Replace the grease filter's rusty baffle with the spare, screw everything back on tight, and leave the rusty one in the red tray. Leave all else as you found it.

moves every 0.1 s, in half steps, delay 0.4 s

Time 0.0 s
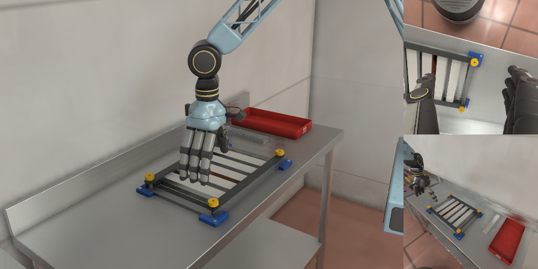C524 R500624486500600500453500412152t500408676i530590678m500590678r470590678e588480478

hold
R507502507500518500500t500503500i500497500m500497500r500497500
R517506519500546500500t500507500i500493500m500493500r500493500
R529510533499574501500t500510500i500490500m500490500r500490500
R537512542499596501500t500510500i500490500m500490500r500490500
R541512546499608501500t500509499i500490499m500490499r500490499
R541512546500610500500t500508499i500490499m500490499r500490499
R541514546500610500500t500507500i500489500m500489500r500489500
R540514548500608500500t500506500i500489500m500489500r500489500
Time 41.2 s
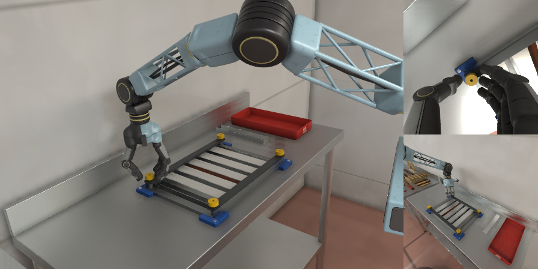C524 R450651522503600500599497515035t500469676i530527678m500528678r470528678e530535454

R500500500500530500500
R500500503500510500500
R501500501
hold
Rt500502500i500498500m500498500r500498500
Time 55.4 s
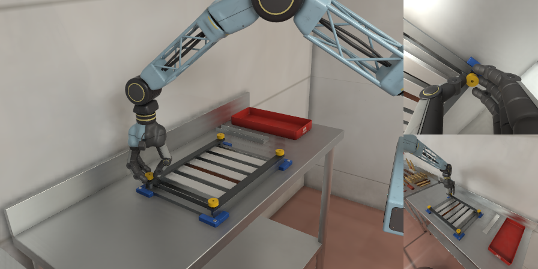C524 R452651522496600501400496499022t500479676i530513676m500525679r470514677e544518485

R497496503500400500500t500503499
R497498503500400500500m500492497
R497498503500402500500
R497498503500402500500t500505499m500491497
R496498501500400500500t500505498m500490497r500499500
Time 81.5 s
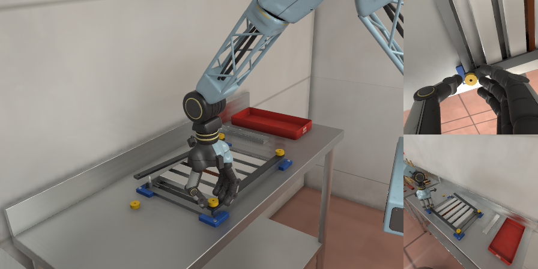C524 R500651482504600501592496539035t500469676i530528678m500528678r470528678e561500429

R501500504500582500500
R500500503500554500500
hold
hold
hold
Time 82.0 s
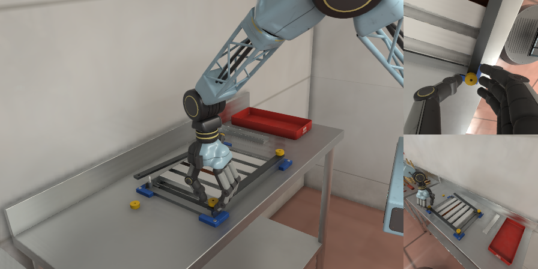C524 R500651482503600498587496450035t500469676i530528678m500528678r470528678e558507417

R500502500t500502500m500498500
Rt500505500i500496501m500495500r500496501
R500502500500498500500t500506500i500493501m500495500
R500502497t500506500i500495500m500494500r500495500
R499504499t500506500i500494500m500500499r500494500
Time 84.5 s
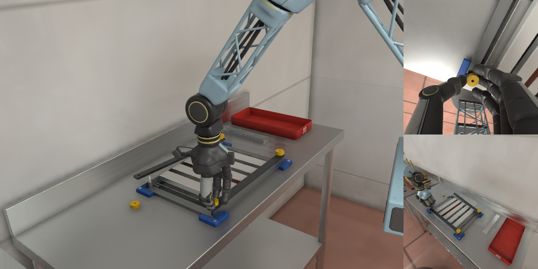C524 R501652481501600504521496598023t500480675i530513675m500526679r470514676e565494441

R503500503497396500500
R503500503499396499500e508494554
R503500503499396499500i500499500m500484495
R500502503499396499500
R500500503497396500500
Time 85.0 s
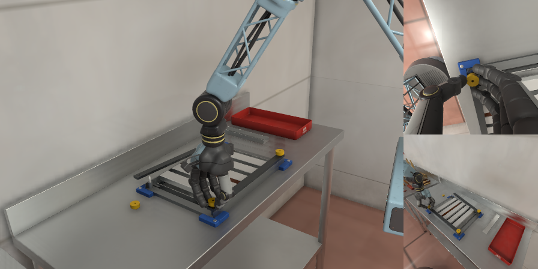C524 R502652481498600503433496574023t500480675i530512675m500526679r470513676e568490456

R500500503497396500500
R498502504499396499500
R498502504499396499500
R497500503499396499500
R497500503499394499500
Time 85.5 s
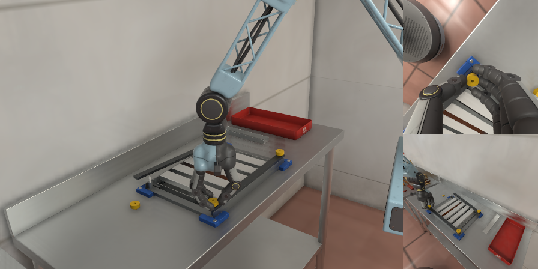C524 R502652482497600500401497490022t500480675i530512675m500526679r470513676e571489470

R496502501499392501500
R497500500499392501500
R497500500500392500500e501516547
R496502498500392500500
R496500498500392500500
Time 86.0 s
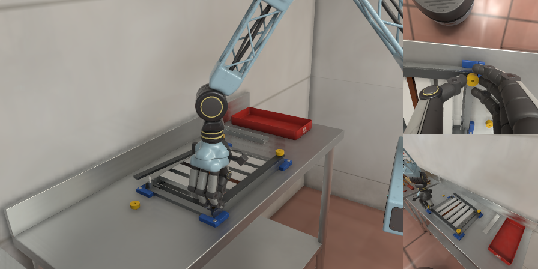C524 R501652483499600497449497414022t500480675i530511675m500526679r470513676e572491485

R496500498499392499500
R496502496500392500500
R497500497499392501500
R499500496499392501500
R498502494500394500500
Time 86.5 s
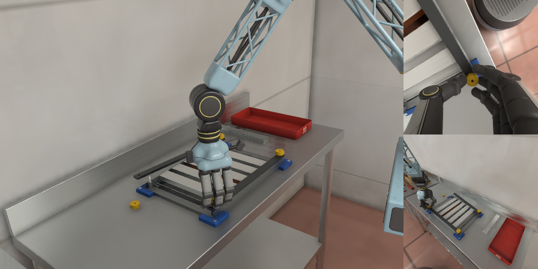C524 R500652482502600497542497409022t500480675i530511675m500526679r470513676e573495499

R499500496500404500500
R499500496500420500500
R500500497500450500500
hold
hold
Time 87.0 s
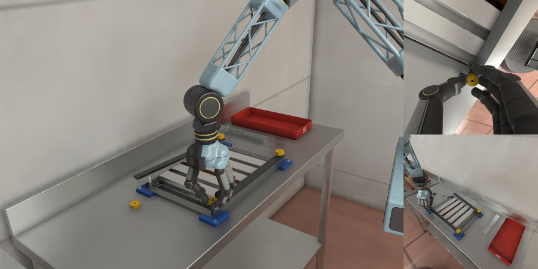C524 R500652482504600499599496483022t500480675i530511675m500526679r470513676e573501511

hold
R500498500t500505498m500490497
R503496500t500501500m500499500
R503496500t500499500i500501500m500501500r500501500
R503496500499506501500
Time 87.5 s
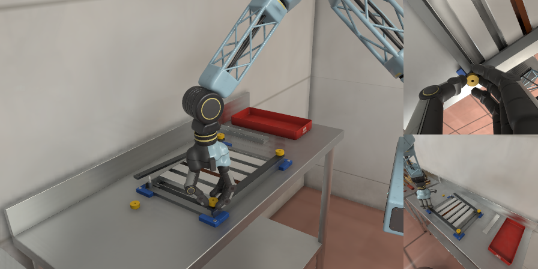C524 R500652481504600501597496522022t500480675i530511675m500526679r470513676e574504516

R501498501500532500500t500500499i500502500m500501500r500502500
R501498501500562500500t500500499i500502500m500501500r500502500
R501500501500586500500t500496499i500505500m500504499r500505500
R503500503500600500500t500492500i500512501m500505499r500511501
R503500503500608500500t500491500i500512502m500503499r500511501
R501498501500608500500t500493501i500510502m500501500r500509502e498474446
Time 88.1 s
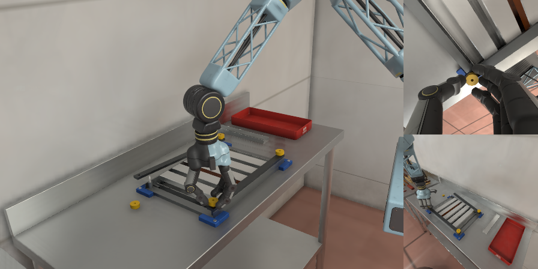C524 R500651481504600500599496513026t500478676i530512675m500527679r470514676e574503515

R503498503501608499500t500498501m500498500
R501500501501608499500i500503501
R503500500500608500500m500497500
R503500500500608500500r500501500
R503498500500608500500
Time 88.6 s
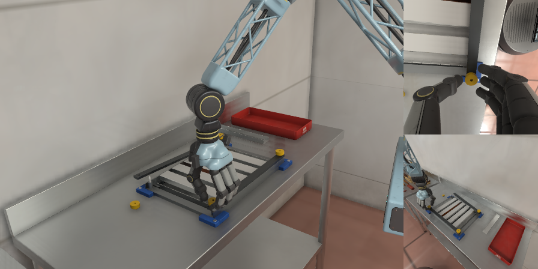C524 R500651482503600497574496432038t500470675i530525677m500531678r470525677e574497504

R501500499501608499500
R503500497501608499500
R501500499500606500500
R501500499500604500500
R501500499501604499500
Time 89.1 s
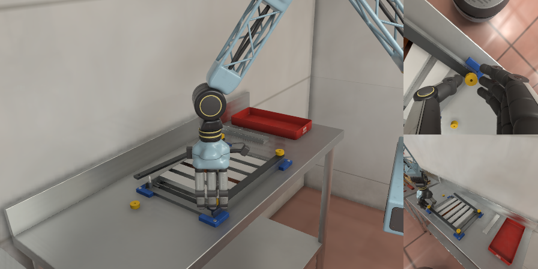C524 R501651482500600496486496401035t500469676i530527678m500528678r470528678e573492491

R500500497501604499500
R500498497503604500500
R501498499501604501500
R500500497500604500500
R500500500500604500500
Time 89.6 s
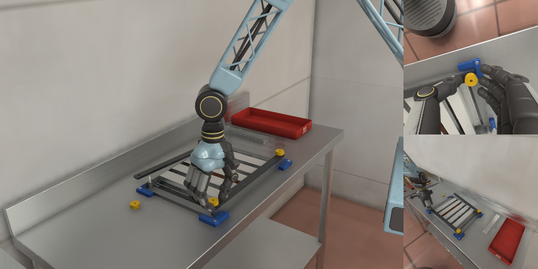C524 R501651482498600498411497455035t500469676i530527678m500528678r470528678e572489477

R500500500501602499500
R500500497501602499500e488508433
R499500499501604499500
R497500500503604500500
R497500500503604500500
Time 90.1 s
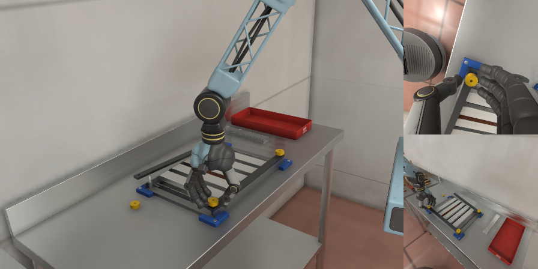C524 R501651481497600501411497545035t500469676i530527678m500528678r470528678e570489463

R499500499500606500500
R499500499500608500500
R500502503501608499500
R499500501501608499500
R499500501503608500500
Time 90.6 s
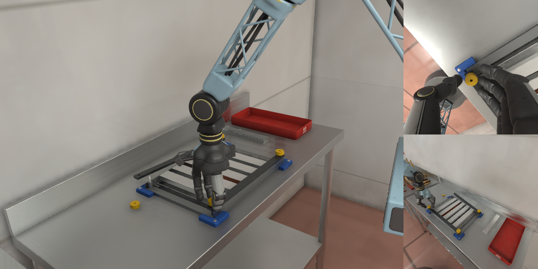C524 R501651481500600503482497598035t500469676i530527678m500528678r470528678e567492447

R499500501503608500500
R500500500500608500500
R499500501500608500500
R500500503500606500500
R501502501501604499500e485534449
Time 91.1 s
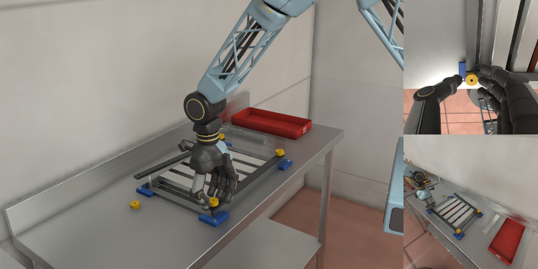C524 R500651481503600502571496570035t500469676i530527678m500528678r470528678e563497434

R501502501501602499500
R501500501500594500500
R500498503500580500500
R501500504500550500500
hold
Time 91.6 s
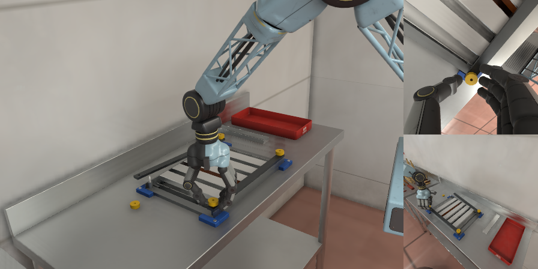C524 R500651482504600499598496482035t500469676i530527678m500528678r470528678e559504422

hold
R500500500500500500500
hold
hold
R501500501500498500500t500502500i500499500m500499500r500499500
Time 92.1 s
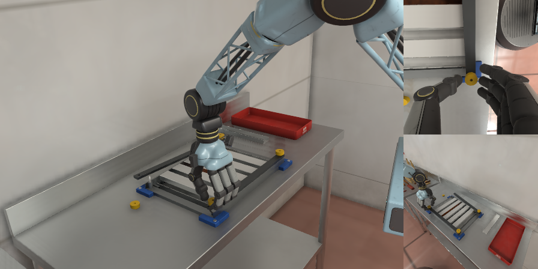C524 R500651482503600498573496431035t500469676i530527678m500528678r470528678e557509415

Rt500505500i500496500m500495500r500496500
R500502500t500505500r500495500
R500502500500498500500t500505500i500495500m500495500
R500502500t500505500i500495500m500495500r500495500
R501502501t500505500m500501500r500495500
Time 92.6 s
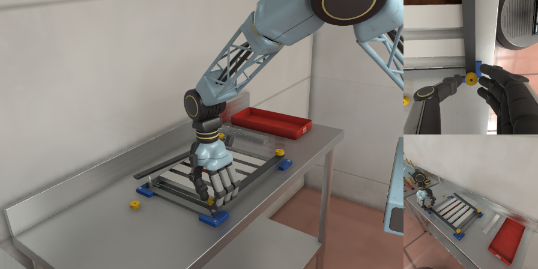C524 R500651482503600498573496431035t500470676i530527678m500528678r470528678e557509415

Rt500501500i500501500m500499500r500501500
R500502500500494500500t500505497i500499499m500496498r500499499
R499500499500468500500t500510496i500496499m500492498r500497499
R499500499500440500500t500514495i500494498m500491497r500494498
R499500499500416500500e508478527
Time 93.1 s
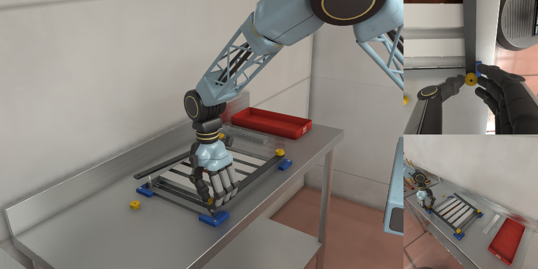C524 R500651482503600498574496432025t500476676i530521678m500524679r470521678e557509415

R500498497500402500500i500496499m500489497r500496499
R500498497500396500500m500488497
R500498497500392500500
R502500496500390500500t500512496i500499500m500487497r500499500
R502498496499392501500i500499500
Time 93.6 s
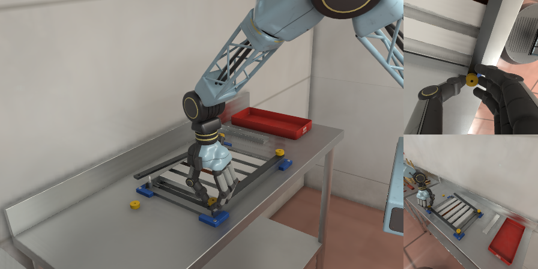C524 R500652482504600499593496464022t500479675i530516676m500525678r470517676e558507419

R503500497497392500500
R503500497497392500500i500499500m500485496r500499500
R503500497500392500500
R503500497499392501500
R504500499499392501500
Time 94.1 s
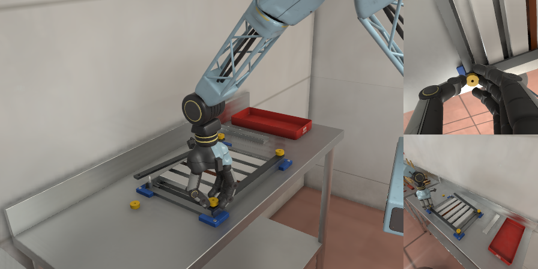C524 R500652481503600503583496555022t500480675i530514676m500526679r470514676e562499431

R504500499497392500500
R504500502497394500500
R504500502497396500500i500499500m500483495r500499500
R504500502499396501500
R503500503499396501500
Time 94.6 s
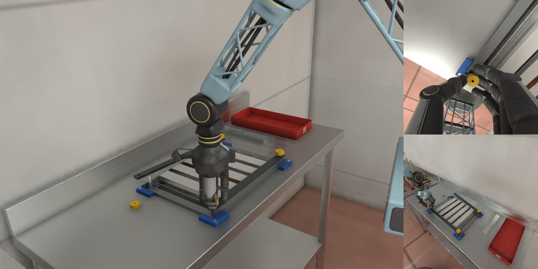C524 R501652481501600504502496600022t500481675i530513676m500526679r470514676e566493444

R503500503499396499500t500509497m500485496e510494553
R501500501499396499500i500501500m500486496r500501500
R500500503499396499500t500508497m500487496
R500500503497396500500t500507498i500502501m500487497r500502501
R500500503499396499500m500485496
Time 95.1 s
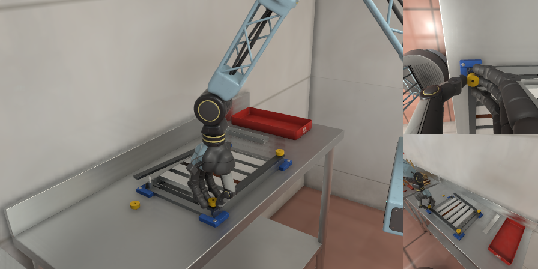C524 R502652481497600503420496560022t500481675i530512676m500526679r470513676e569489459

R500500503499396499500r500501500
R500500503499396499500m500488497
R498500504497396500500t500506498i500501500m500489497r500501500
R497500503497394500500t500505498i500502500m500490497r500502501
R497500503500392500500t500504498
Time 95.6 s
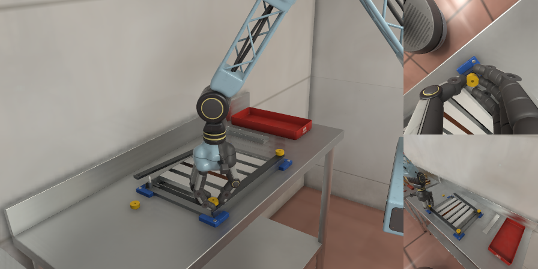C524 R502652482497600499404497472022t500480676i530514676m500526679r470514676e571489473

R497500500500392500500m500489497
R497500500500392500500t500507498i500499500m500487496r500499500
R496500501499392499500t500511496i500498499m500486495r500498499
R496500501499392499500t500513495i500497499m500486495r500497499
R496500498499392501500m500485495e500520545
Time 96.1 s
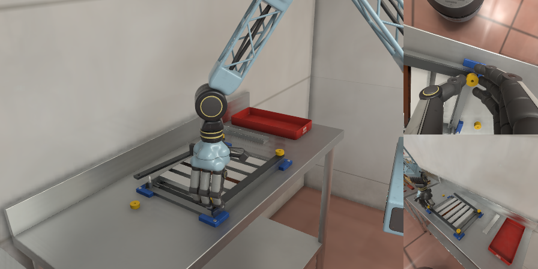C524 R501651483499600497467497406023t500479676i530515677m500525679r470516677e573491488

R497500497499392501500t500511496
R496500496499392501500t500510497
R497500497500392500500
R499498496500394500500t500509497m500485496
R499500496500404500500t500508497i500501500m500487496r500501500
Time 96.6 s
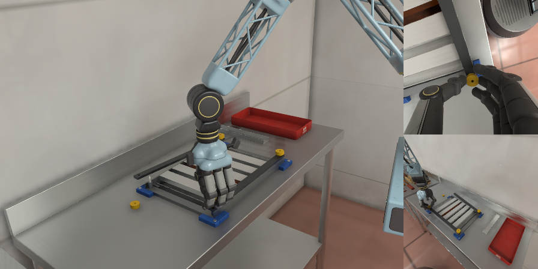C524 R500652482503600497559496419022t500480675i530513676m500525679r470514676e573496502

R499500496499418501500t500506498i500501501
R500500497499450501500i500502501m500488497r500502501
Rt500505499
R499500499500498500500
Rt500504498r500501500
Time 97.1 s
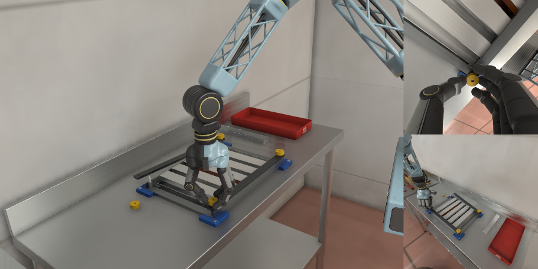C524 R500652481504600500600496500022t500480676i530513676m500526679r470513676e573502513

R500500500t500503499i500501500m500491497
R500498500t500501500m500496499
R503496500t500500501i500500499m500501500
R503496500500502500500t500499500i500501500
R501498499500506500500m500501500r500501500
R500500500500526500500t500499499i500502501m500501500r500502500
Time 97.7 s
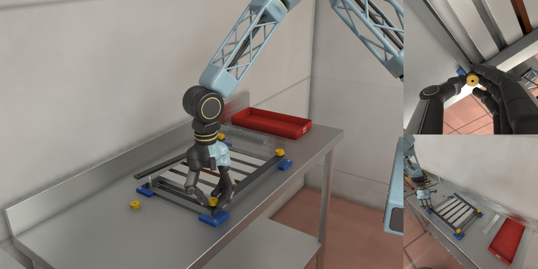C524 R500651481504600501597496522023t500479676i530515677m500526679r470515677e574504516

R500500503500554500500t500498499i500503500m500503500r500503500
R501500504500582500500t500493499i500508500m500505499r500508500
R503500503500598500500t500492500i500510501r500510501
R504500502501606499500i500509501m500502499
R501498501501608499500t500497500m500499499r500505501
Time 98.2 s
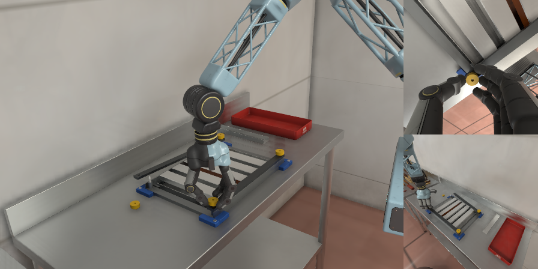C524 R500651481504600500599496510027t500477676i530516677m500528680r470517677e574503515

R501498501500608500500i500503501m500497500
R501500501500608500500m500497500
R504500502500608500500r500501500
R503500500501608499500
R503498500501608499500m500499500
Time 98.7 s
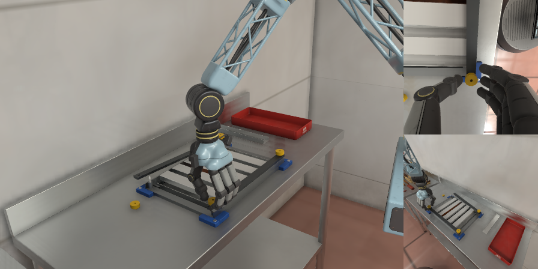C524 R500651482503600497570496428038t500470676i530527677m500531678r470527678e574497504

R501498499501608499500
R503500497500608500500
R503500497500608500500
R501500499501606501500
R501500499501604499500
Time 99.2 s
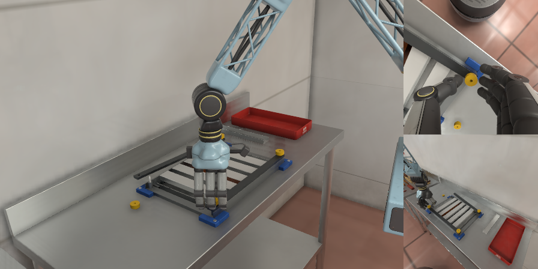C524 R501651482500600496480496402035t500470676i530528678m500529678r470528678e573492492

R501500499501602499500e491494436
R500498500501604499500
R500498497503604500500
R500500497501604501500
R500502497500602500500
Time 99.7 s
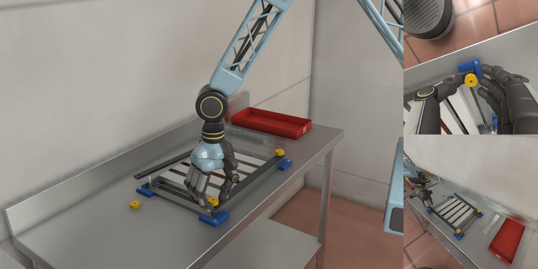C524 R501651482498600498409497460035t500470676i530528678m500528678r470528678e572489478

R500500500500602500500
R499500499501604499500
R499500499501604499500
R499500499501604499500
R499500501503604500500
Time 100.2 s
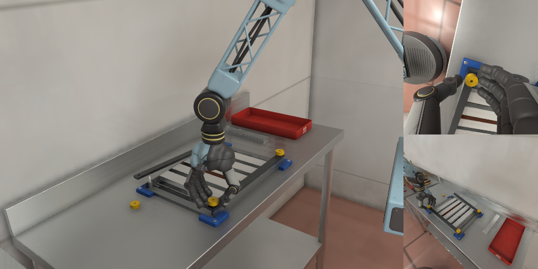C524 R501651481497600501413497549035t500470676i530528678m500528678r470528678e570489463

R499500499503606500500
R499500499501604501500
R499500501500592500500
R499500501500572500500
R500500500501540499500
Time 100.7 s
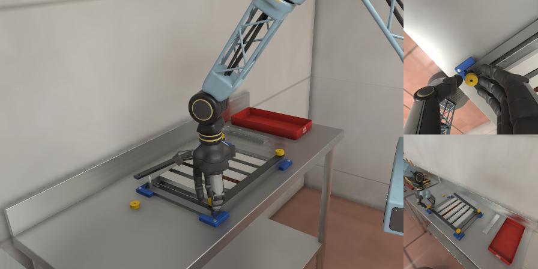C524 R501651481500600503488497599035t500470676i530528678m500528678r470528678e567491449

hold
hold
hold
hold
Rt500502500i500498500m500497500r500498500
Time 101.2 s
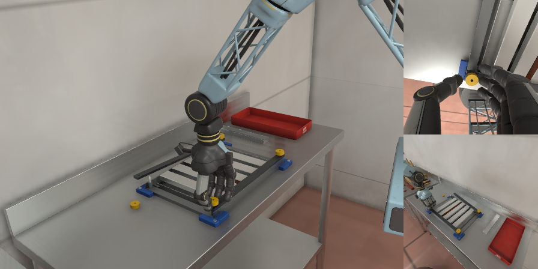C524 R501651481502600503548496588035t500470676i530528678m500528678r470528678e564495438

Rt500505500i500495500m500494500r500495500
R500502500499498501500i500495500
Rt500505500i500495500m500494500r500495500
R501502501t500505500i500495500m500500499r500495500
R500502500500498500500t500505500i500495500r500495500
Rt500504498i500498499m500496498r500499499
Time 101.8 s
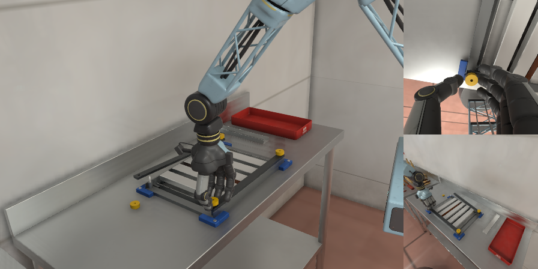C524 R501651481502600503548496588029t500472676i530525678m500525678r470525678e564495438

R500502500500496500500t500508497i500497498m500491498r500498499
R501500501500484500500t500512495i500495498m500489498r500496498
R501500501500466500500
R503500500500436500500t500512496i500496499m500489497r500496499
R503500500500410500500m500488497
